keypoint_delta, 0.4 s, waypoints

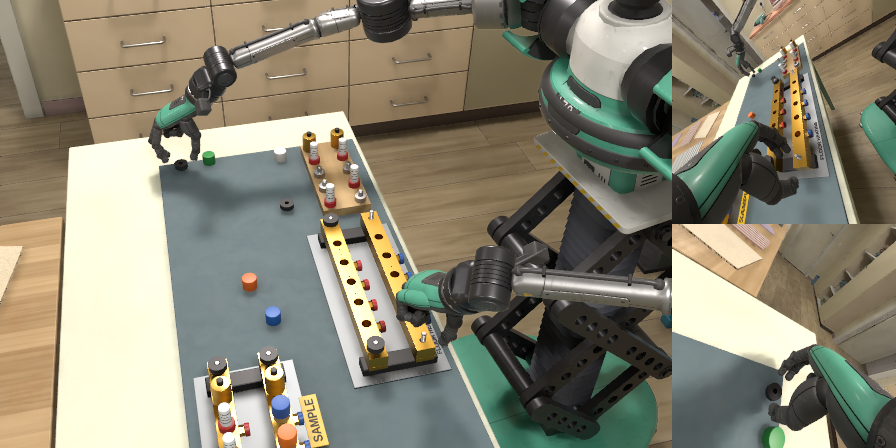R -326 900 1283, 1 100 1, -100 1 4, 42, tips 15 18 124, 23 76 126, 6 76 126, -10 41 66, -21 39 59. L 137 834 748, 0 100 1, 57 1 -82, 35, tips 15 -22 124, 23 -72 125, 6 -72 125, -10 -41 66, -21 -39 59. Base. Camera 945, 0 65 76, 100 0 0

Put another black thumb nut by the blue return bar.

R500506499495500501504499501t500503500i500496500m500496500r500500500l500500500 L500500500502500496497500504t501500500i500499500m499499500r500500500l500500500 B500500500
